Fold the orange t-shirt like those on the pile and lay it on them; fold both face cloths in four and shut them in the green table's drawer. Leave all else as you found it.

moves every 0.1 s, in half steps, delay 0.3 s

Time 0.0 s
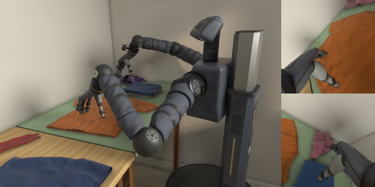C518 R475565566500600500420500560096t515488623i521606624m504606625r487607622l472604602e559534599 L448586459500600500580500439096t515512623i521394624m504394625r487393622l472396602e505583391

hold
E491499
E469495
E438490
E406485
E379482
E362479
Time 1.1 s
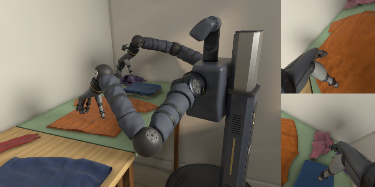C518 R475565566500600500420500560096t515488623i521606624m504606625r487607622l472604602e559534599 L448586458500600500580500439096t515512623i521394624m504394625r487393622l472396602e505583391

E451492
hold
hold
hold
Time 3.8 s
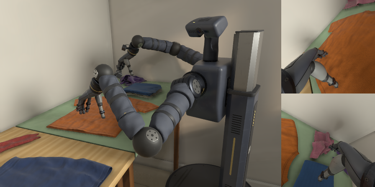C518 R475565566500600500420500560096t515488623i521606624m504606625r487607622l472604602e559534599 L448586458500600500580500439096t515512623i521394624m504394625r487393622l472396602e505583391

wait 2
R500494500 L500494500
R500486500e500486500 L500486500e500486500
R500476500e500476500 L500476500e502476501
R502468501e499468502 L502468501e503468499
R502462501e500460500 L502460501e500460500
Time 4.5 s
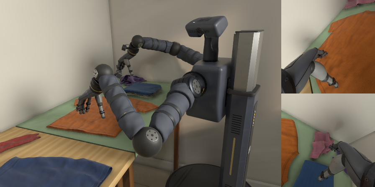C518 R475565566500600500420500561096t515488623i521606624m504606625r487607622l472604602e559534599 L448586459500600500580500439096t515512623i521394624m504394625r487393622l472396602e505583391

R500452500e501454498 L500452500e497454501
R500448500e499454497 L500448500e497452501
R501450498e501454498 L500450500e497454501
R501456498e500458500 L500456500e500458500
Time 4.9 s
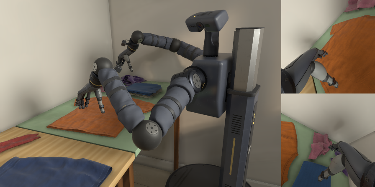C518 R475558566500600500420500560096t515488623i521606624m504606625r487607622l472604602e559527599 L448579459500600500580500439096t515512623i521394624m504394625r487393622l472396602e505576391

R500456500e500458500 L500456500e500458500
R500456500e500456500 L500456500e500456500
R500458500e500456500 L500458500e500456500
R500460500e500458500 L500460500e503460499
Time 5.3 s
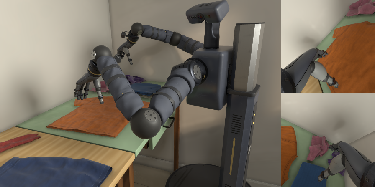C518 R475547566500600500420500561096t515488623i521606624m504606625r487607622l472604602e559516598 L448568459500600500580500439096t515512623i521394624m504394625r487393622l472396602e504566391

R500460500e500458500 L500460500e501460498
R502460501e502460501 L502460501e500460500
R502458501e500460500 L502458501e500460500
R500460500e500460500 L500460500e500460500
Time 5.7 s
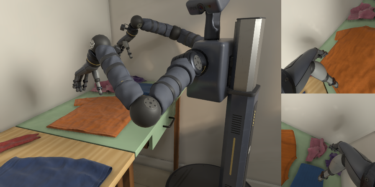C518 R475537566500600500420500560096t515488623i521606624m504606625r487607622l472604602e559507598 L448558459500600500580500439096t515512623i521394624m504394625r487393622l472396602e504556391

R500460500e500460500 L500460500e500460500
R500458500e500460500 L500458500e500460500
R500458500e500460500 L500458500e500458500
R500460500e500460500 L500460500e500460500
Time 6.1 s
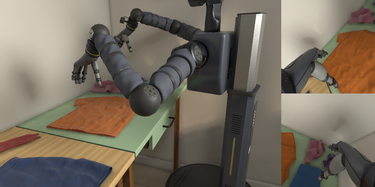C518 R475528566500600500420500560096t515488623i521606624m504606625r487607622l472604602e559498598 L448549459500600500580500439096t515512623i521394624m504394625r487393622l472396602e504547391

R502462501e500460500 L500462500e500462500
R502464501e502462501 L500464500e503464499
R500462500e500462500 L503460499e500462500
R500462500e500462500 L503460499e500462500
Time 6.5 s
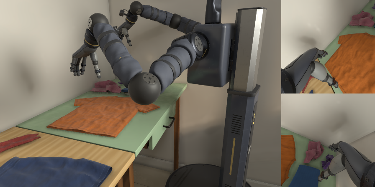C518 R475519566500600500420500560096t515488623i521606624m504606625r487607622l472604602e559489598 L448540459500600500580500439096t515512623i521394624m504394625r487393622l472396602e504538391

R500462500e500462500 L500462500e500462500
R500464500e499464502 L500464500e500462500
R500470500e499466502 L500470500e503466499
R500478500e501472503 L500478500e506474499
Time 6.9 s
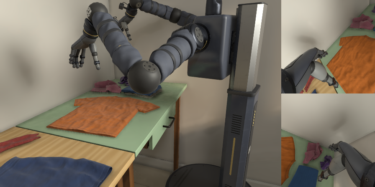C518 R475511566500600500420500560096t515488623i521606624m504606625r487607622l472604602e559480598 L448532458500600500580500439096t515512623i521394624m504394625r487393622l472396602e504530391

R502488501 L500488500
hold
hold
hold
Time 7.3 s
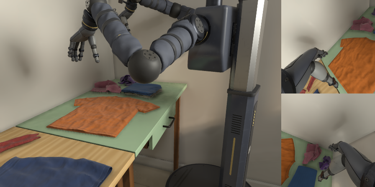C518 R475504566500600500420500560096t515488623i521606624m504606625r487607622l472604602e559473599 L448525458500600500580500439096t515512623i521394624m504394625r487393622l472396602e505523391

hold
hold
E494502
E475507
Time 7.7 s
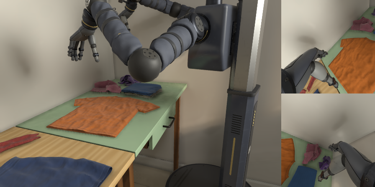C518 R475504566500600500420500560096t515488623i521606624m504606625r487607622l472604602e559473599 L448525458500600500580500439096t515512623i521394624m504394625r487393622l472396602e505522391

E446515
E412525
E383533
E362539
E353542
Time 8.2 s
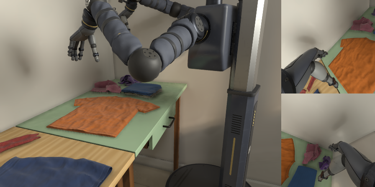C518 R475504566500600500420500560096t515488623i521606624m504606625r487607622l472604602e559473599 L448525458500600500580500439096t515512623i521394624m504394625r487393622l472396602e505522391

E354542
E368538
E391531
E424522
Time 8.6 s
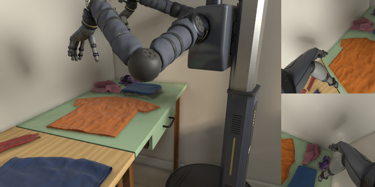C518 R475504566500600500420500560096t515488623i521606624m504606625r487607622l472604602e559473599 L448525458500600500580500439096t515512623i521394624m504394625r487393622l472396602e505522391

hold
hold
hold
hold
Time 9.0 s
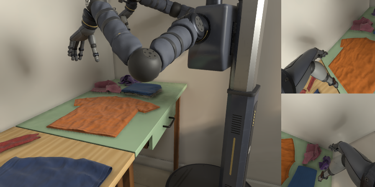C518 R475504566500600500420500560096t515488623i521606624m504606625r487607622l472604602e559473599 L448525458500600500580500439096t515512623i521394624m504394625r487393622l472396602e505522391

hold
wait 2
B498500500
B489500500
R502498499 B475500500
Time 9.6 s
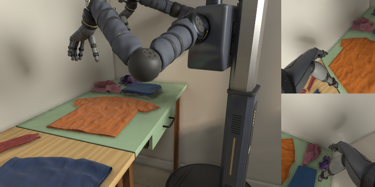C518 R475504566500600500420500560096t515488623i521606624m504606625r487607622l472604602e559473599 L448525458500600500580500439096t515512623i521394624m504394625r487393622l472396602e505522391

B462500500
B452500501
B444500501
B441500500
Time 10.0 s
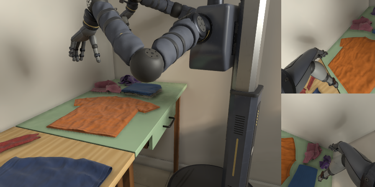C518 R478505564501600500420501561096t515488623i521606624m504606625r487607622l472604602e563473596 L450526456501600500579499439096t515512623i521394624m504394625r487393622l472396602e509522388

B442500500
B447500500
B456500500
B467500500
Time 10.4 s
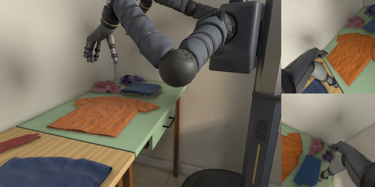C518 R498504549500600500420500560096t515488623i521606624m504606625r487607622l472604602e581473581 L470525441500600500580500439096t515512623i521394624m504394625r487393622l472396602e528522373

B481500500
B494500501
B500500505
B501500511
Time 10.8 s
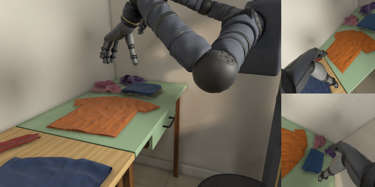C518 R514503536500600500420499560096t515488623i521606624m504606625r487607622l472604602e597473569 L487524428500600500580501440096t515512623i521394624m504394625r487393622l472396602e544522361

B501500518
B501500524
B501500530
R499500498 L500500500 B501500536
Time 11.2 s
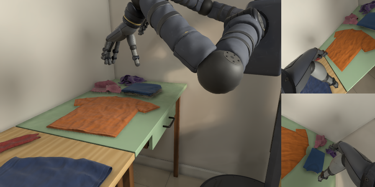C518 R513504535500600500419500559096t515488623i521606624m504606625r487607622l472604602e597473568 L487525426500600500580500441096t515512623i521394624m504394625r487393622l472396602e546522359

L500500500 B501500541
R499500498 B501500546
B502500552
L501500497 B502500557
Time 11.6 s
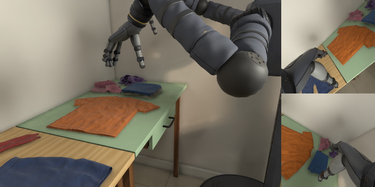C518 R507504523500600500414500552096t515488623i521606624m504606625r487607622l472604602e587473564 L491525413500600500585500448096t515512623i521394624m504394625r487393622l472396602e555522352

B502500561
L500500500 B502500565
B502500569
B502500573
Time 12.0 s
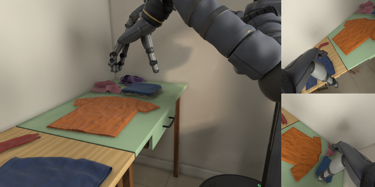C518 R499504502500600500407500538096t515488623i521606624m504606625r487607622l472604602e571473555 L500525391500600500592500462096t515512623i521394624m504394625r487393622l472396602e573522341

R501500498 B502500576
B502500578
L502500500 B503500580
B503500582
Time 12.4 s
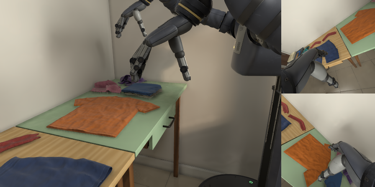C518 R492504473500600500402500518096t515488623i521606624m504606625r487607622l472604602e552473540 L517525365500600500598500482096t515512623i521394624m504394625r487393622l472396602e599523331

B503500584
B502500584
R502498500 B502500585
L502498500 B503500584
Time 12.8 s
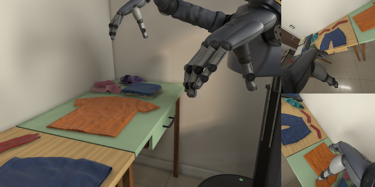C518 R493504438500600500400500493096t515488623i521606624m504606625r487607622l472604602e535473517 L543525339500600500600500507096t515512623i521394624m504394625r487393622l472396602e631523326

B503500584
B503500582
B502500581
B502500579
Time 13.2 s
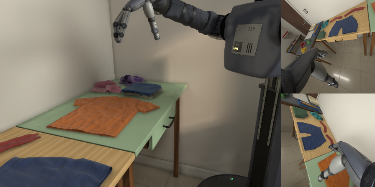C518 R503504402500600500405500468096t515488623i521606624m504606625r487607622l472604602e523473490 L577525320500600500595500532096t515512623i521394624m504394625r487393622l472396602e665523330

B502500576
B503500572
B503500569
L497500500 B502500566
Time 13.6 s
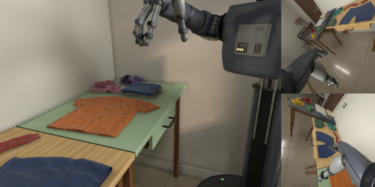C518 R520504372500600500416500446096t515488623i521606624m504606625r487607622l472604602e518473462 L613525310500600500584500554096t515512623i521394624m504394625r487393622l472396602e696523342

R499500501 B502500561
B502500556
B502500551
B501500546
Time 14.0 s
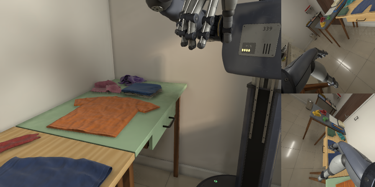C518 R541504349500600500430500429096t515488623i521606624m504606625r487607622l472604602e520473437 L645525309500600500570500571096t515512623i521394624m504394625r487393622l472396602e719523357

B501500541
L498498501 B501500535
R498498501 B501500529
R497500502 L497500499 B501500523
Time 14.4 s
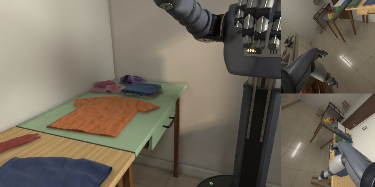C518 R560504336500600500442500419096t515488623i521606624m504606625r487607622l472604602e525473419 L669525313500600500558500581096t515512623i521394624m504394625r487393622l472396602e734523372

R497500502 B501500517
R497500502 L496500500 B500500511
hold
B501500497
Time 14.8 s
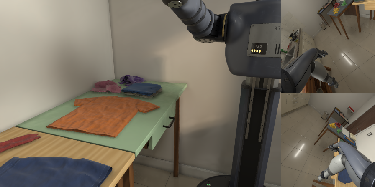C518 R571504330500600500450500414096t515488623i521606624m504606625r487607622l472604602e529473409 L682525316500600500550500586096t515512623i521394624m504394625r487393622l472396602e742522382

B503500490
B505500482
B507500475
B509500468
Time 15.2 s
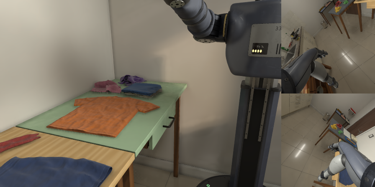C518 R574504329500600500451500413096t515488623i521606624m504606625r487607622l472604602e530473408 L684525317500600500549500587096t515512623i521394624m504394625r487393622l472396602e743522384

R496500500 L497498499 B511500461
B513500455
L497500500 B515499449
B516499443
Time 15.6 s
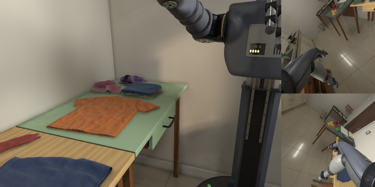C518 R563504331500600500445500416096t515488623i521606624m504606625r487607622l472604602e524473412 L672525311500600500555500584096t515512623i521394624m504394625r487393622l472396602e736522373

L496500501 B517499438
R497500503 B519499434
B520499430
B521499426
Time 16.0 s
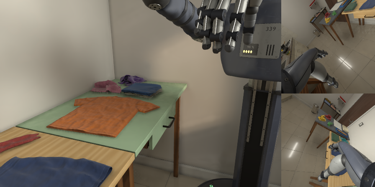C518 R540504338500600500433500426096t515488623i521606624m504606625r487607622l472604602e515473424 L645525301500600500567500574096t515512623i521394624m504394625r487393622l472396602e717522352

R499500502 B522498423
B523498420
B523498419
B523498419
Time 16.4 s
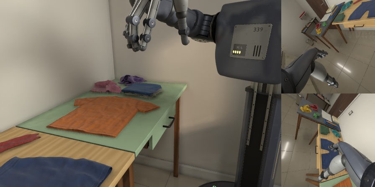C518 R511504353500600500419500442096t515488623i521606624m504606625r487607622l472604602e505473442 L606525294500600500581500558096t515512623i521394624m504394625r487393622l472396602e688522329

L499498502 B523498418
B523498419
B523498420
B523498421
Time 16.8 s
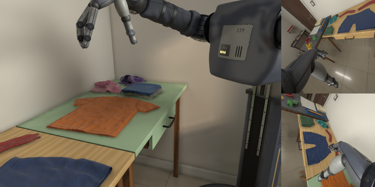C518 R481504378500600500407500464096t515488623i521606624m504606625r487607622l472604602e498473466 L559525297500600500593500536096t515512623i521394624m504394625r487393622l472396602e647522311

B522498423
B521498427
B520498431
B519498435
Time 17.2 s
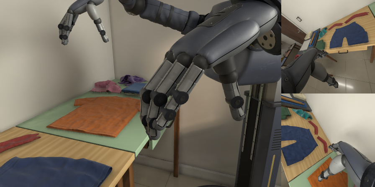C518 R460504409500600500401500488096t515488623i521606624m504606625r487607622l472604602e498473490 L514525312500600500599500512096t515512623i521394624m504394625r487393622l472396602e603522303

L502500500 B517499439
B516499444
B514499449
B512499455
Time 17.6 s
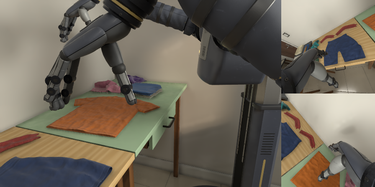C518 R447504440500600500400500510096t515488623i521606624m504606625r487607622l472604602e502473511 L480525333500600500599500490096t515512623i521394624m504394625r487393622l472396602e564522305

R502500498 L504500499 B511499462
L503498497 B509499468
B507499476
L501500497 B504499483
